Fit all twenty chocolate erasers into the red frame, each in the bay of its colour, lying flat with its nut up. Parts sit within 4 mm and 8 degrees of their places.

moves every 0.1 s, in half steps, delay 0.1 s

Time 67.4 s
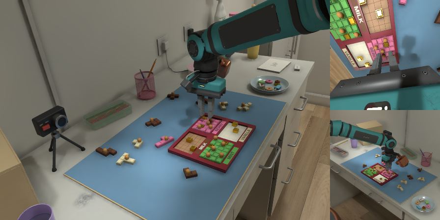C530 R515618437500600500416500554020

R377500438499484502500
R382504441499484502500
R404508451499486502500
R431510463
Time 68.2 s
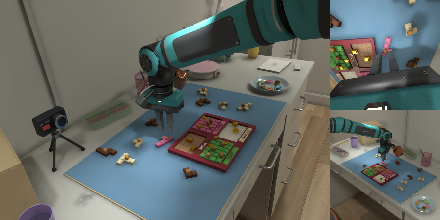C530 R486620423500600500409500542020

hold
R501512498
R501528498
R501536498
R501530498
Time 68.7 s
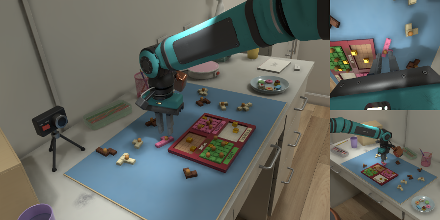C530 R486623423500600500409500542020

R501518498
R500510500
R500504500
R501500498500500500480
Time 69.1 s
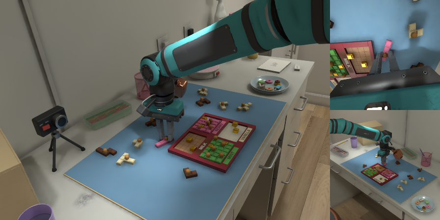C530 R486627423500600500409500542020

hold
hold
hold
R501496498
R501486498
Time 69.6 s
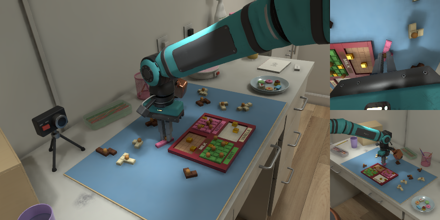C530 R486627423500600500409500542010

R502472501500498500500
R505454503500494500500
R511446505500484500500
R526454515500464500500
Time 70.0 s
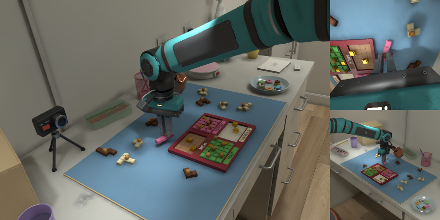C530 R486621424500600500408500538010

R540468527500442500500
R557482538500422500500
R565490544502408501500
R569496546502402501500
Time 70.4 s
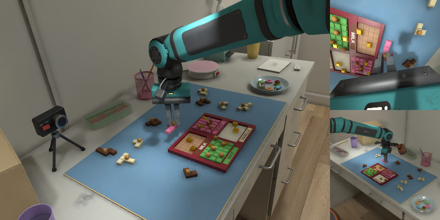C530 R494617429500600499400500502010

R571498547502400501500
R570498549501400498500
R571498547501400498500
R569498546500400500500
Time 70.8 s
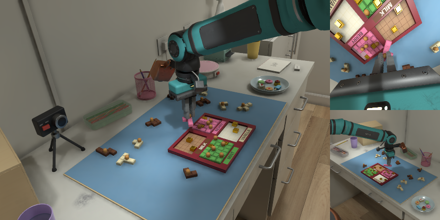C530 R508617439500600500424500436010

R569498546500402500500
R563500543500408500500
R557502538500418500500
R542504528500438500500
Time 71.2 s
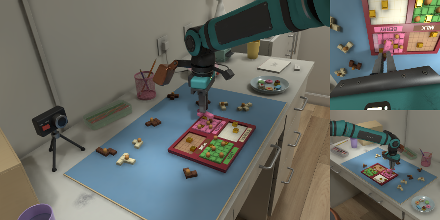C530 R519617446500600500467500406010

R529504519501458498500
R514502507501478498500
hold
hold
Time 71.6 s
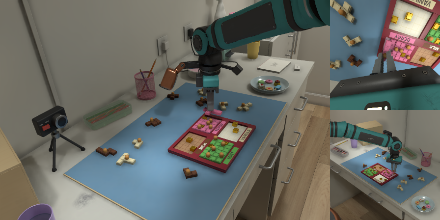C530 R524618450500600500492500400010

hold
hold
R501510498
R501524498
R501530498
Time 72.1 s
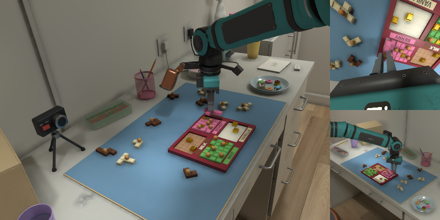C530 R524620450500600500492500400010

R499526497
R499518497
R499514497
R501508498
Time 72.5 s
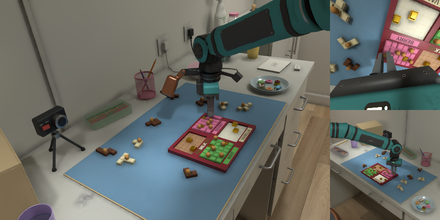C530 R524625450500600500492500400010

hold
hold
R501500498500500500510
hold
hold
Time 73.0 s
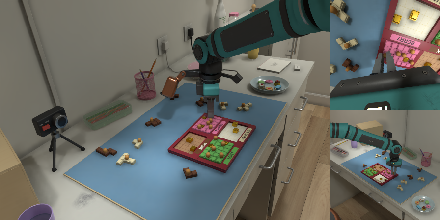C530 R524625450500600500491500400020

hold
R499494497
R499482497
R501470498500498500500
R501460507500494500500
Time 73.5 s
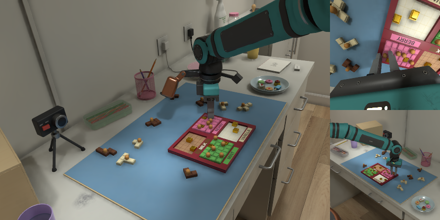C530 R524625450500600500491500400020

R496460525502486501500
R492468565502468501500
R487480606500450500500
R484496633500438500500
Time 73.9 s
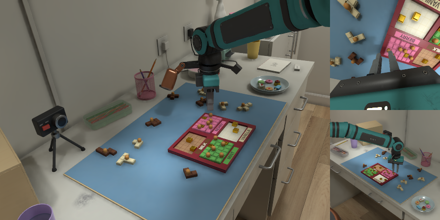C530 R523618455500600500501500400020

R483504637500436500500
R487510610500448500500
R492510574500464500500
R495506536503480499500
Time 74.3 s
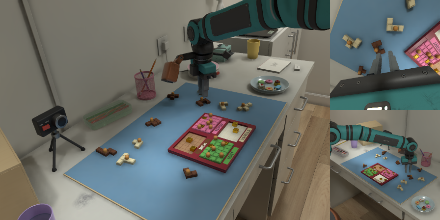C530 R520619479500600499538499407020

R500500513
hold
R501498498500500500500
hold
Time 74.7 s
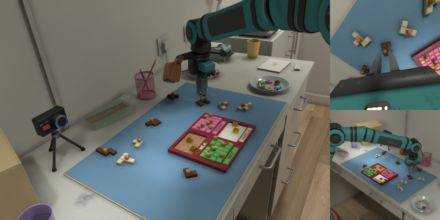C530 R520620484500600500546500411020

R499500497
R499512497
R499526497
R501532498
R501528498
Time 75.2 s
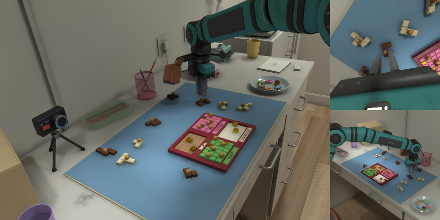C530 R520622484500600500546500411020

R501518498
R501508498
hold
R499498497500500500480
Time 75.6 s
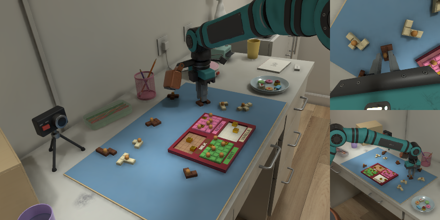C530 R520627484500600500546500411020

hold
hold
hold
R502496496
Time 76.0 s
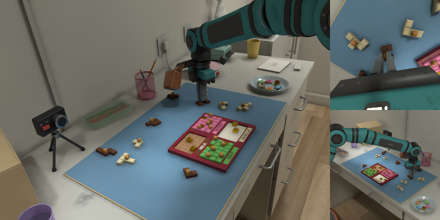C530 R520627484500600500546500411010

R502484496
R500470496
R498454490
R495448479500496500500
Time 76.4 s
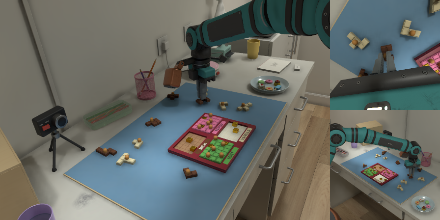C530 R520623483500600500546500411010

R489454452500490500500
R481468421500484500500
R474480391500480500500
R471490376500478500500
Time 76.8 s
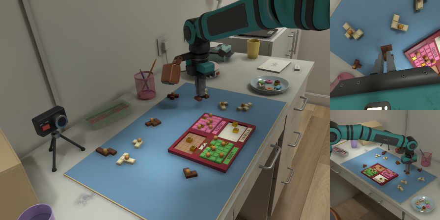C530 R517617471500600500554500416010

R470494368500476500500
R469496366500474500500
R469496366499474502500
R469498366497474501500
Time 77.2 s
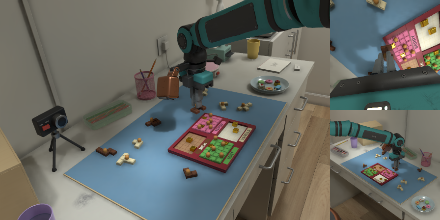C530 R512617450500600501565500424010

R468498368497476501500
R467498369498476499500
R470500377500476500500
R475502389499478502500
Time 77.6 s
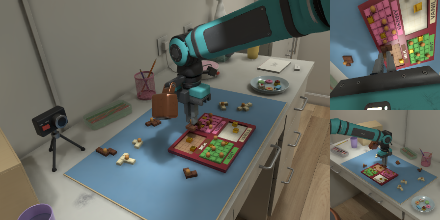C530 R506617426501600500576500435010

R481504417499484502500
R488504445497490501500
R494502472
hold
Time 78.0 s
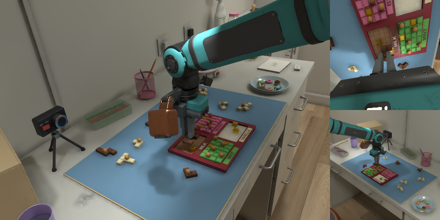C530 R502618412500600500582500443010

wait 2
R501498498
R501500498
R501512498502498501500
R500526500
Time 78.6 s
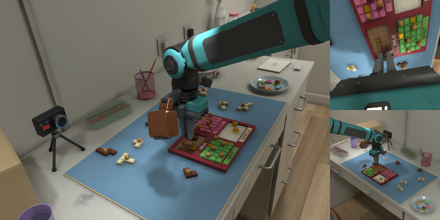C530 R502618411500600499582500443010

R500530500
R503526499
R503520499
R501516498
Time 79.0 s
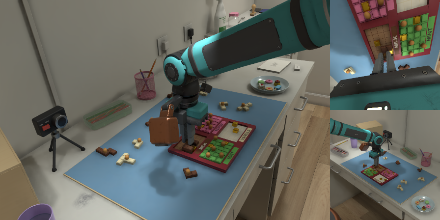C530 R502624411500600500583500444010

R501510498
hold
hold
R501500498500500500510
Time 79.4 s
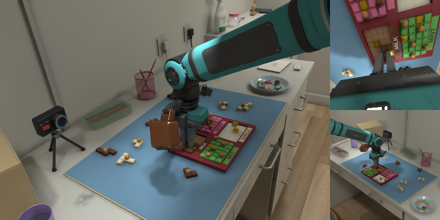C530 R502625411500600500583500444010

hold
hold
hold
R501490498
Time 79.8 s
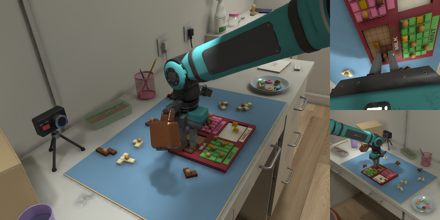C530 R502626411500600500583500444020

R501476498
R501464494500496500500
R500460487500490500500
R498464463500472500500
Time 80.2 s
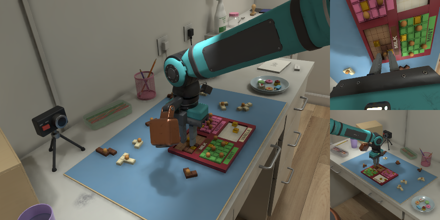C530 R502622411500600500583500445020

R496474428500446500500
R492486400500426500500
R491498385500416500500
R493508398500424500500
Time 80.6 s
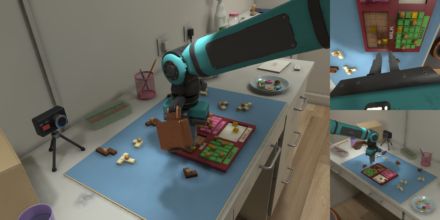C530 R501618398500600500597500477020

R495512421500442500500
R497510453498464499500
hold
R501500494
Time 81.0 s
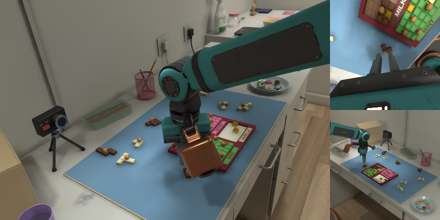C530 R500620385500600500599500512020

R503498499500500500500
hold
R501498498
R501506498
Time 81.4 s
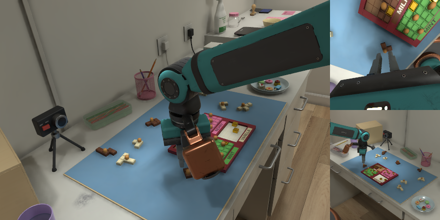C530 R500620384500600500599500512020

R501522498
R503532499
R503532499
R503524499
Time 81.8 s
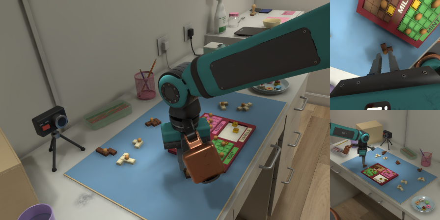C530 R500624384500600500599500512020

R501514498
R501506498
R501502498
R501500498500500500480
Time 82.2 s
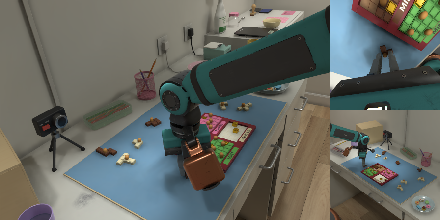C530 R500627384500600500599500512020

hold
hold
hold
R502490501
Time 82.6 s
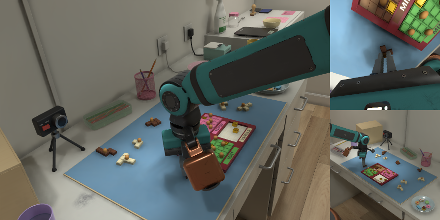C530 R500627384500600500599500512010

R502478501
R500464504500504500500
R498450513500512500500
R490450538500532500500
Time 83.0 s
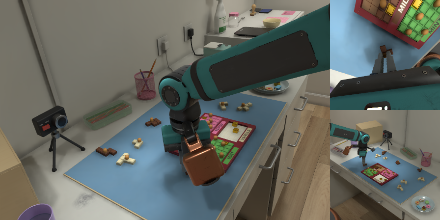C530 R500622385500600500600500509010

R484462572500560500500
R476480602500582500500
R473494616502596501500
R476500605502586501500
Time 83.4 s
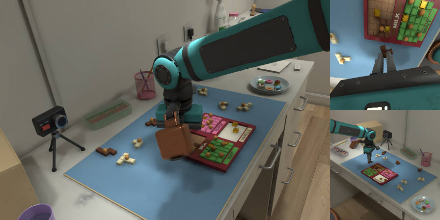C530 R496617401501600499593499464010

R483502579502566501500
R492502547502538501500
R496500521502518501500
hold
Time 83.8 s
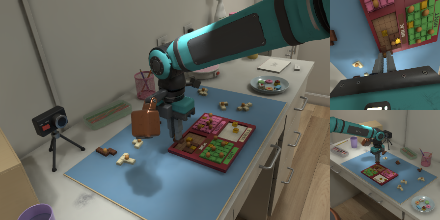C530 R493618412500600500577500437010

hold
hold
R499514497
R500526496
R500532496
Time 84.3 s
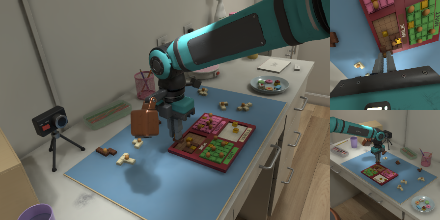C530 R493619412500600500577500436010

R501526498
R501520498
R501516498
R501508498
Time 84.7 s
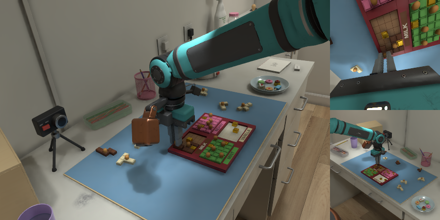C530 R493624412500600500577500436010

hold
hold
R501500498500500500510
hold
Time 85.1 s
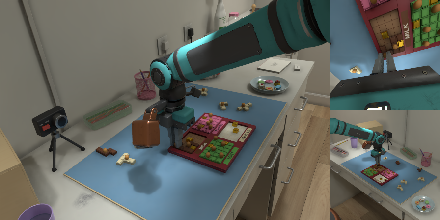C530 R493625412500600500577500437012

hold
hold
R503490499
R503476499
R496464498500496500500
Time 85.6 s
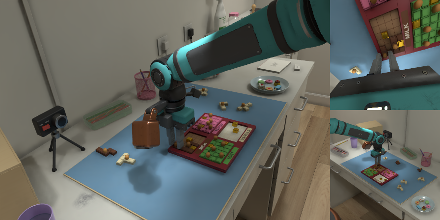C530 R493625412500600500577500437020

R487460498500490500500
R462466499500474500500
R431474499500450500500
R397484500500428500500
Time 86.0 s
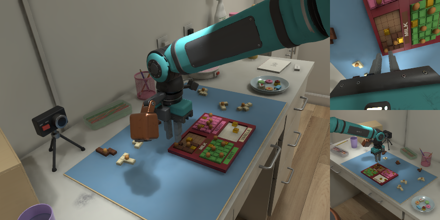C530 R489619412500600500584500445020

R372492500500410500500
R360496499500400500500
R353500498500396500500
R360502499500400500500
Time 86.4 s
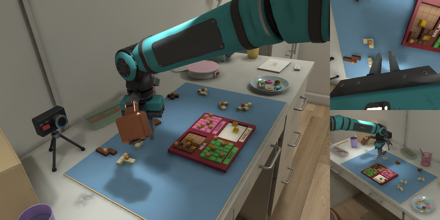C530 R466617413501600500600499499020

R370506500499408502500
R395508499501426503500
R427510499501446503500
R458508499502468501500
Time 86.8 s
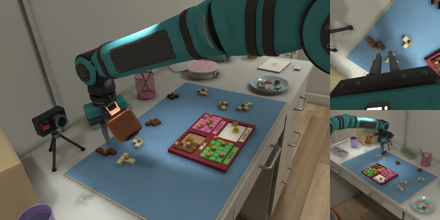C530 R443619412500600500585500552020

R482504500
R496500500500496500500
hold
hold
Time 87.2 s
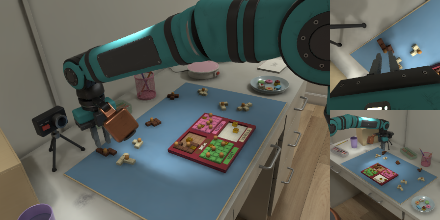C530 R439620413500600500580500560020

R501498498
R501506498
R503520499
R503530499
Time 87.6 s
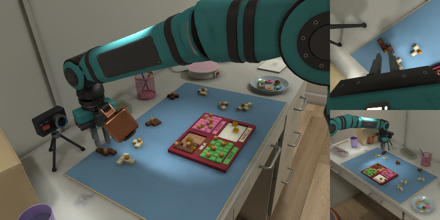C530 R439621412500600500580500560020

R503532499
R503524499
R502516501
hold
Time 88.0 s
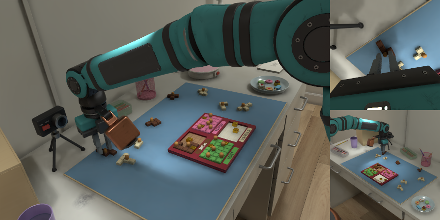C530 R439627413500600500580500560020

hold
R501498498500500500480
hold
hold
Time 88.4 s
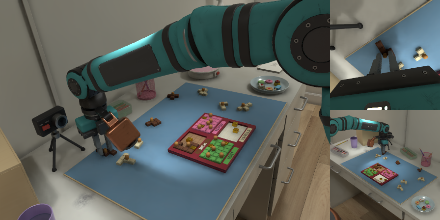C530 R439627413500600500580500560011

hold
R503492499
R503480499
R506462501500502500500
R513448502500508500500
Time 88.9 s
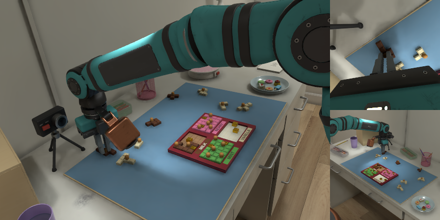C530 R439625412500600500580500560010

R532448503499524502500
R563460505500544500500
R591476510500566500500
R614486515500582500500
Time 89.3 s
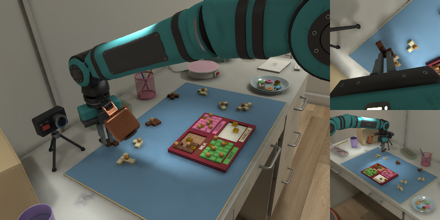C530 R444618413500600500587500549010

R625494514500590500500
R630496514500594500500
R628498513500594500500
R628498513500594500500
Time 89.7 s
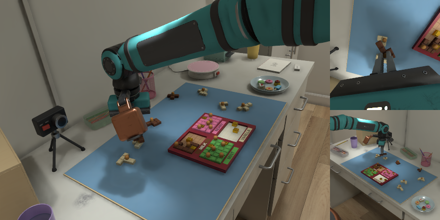C530 R469617416500600500599500488010

R623500513501590498500
R615500511501582498500
R594502509501568498500
R566504506500548500500
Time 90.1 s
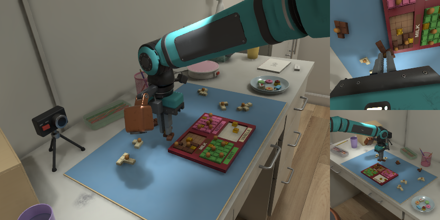C530 R491617418500600500578500437010

R538504504500530500500
R518502500
hold
hold
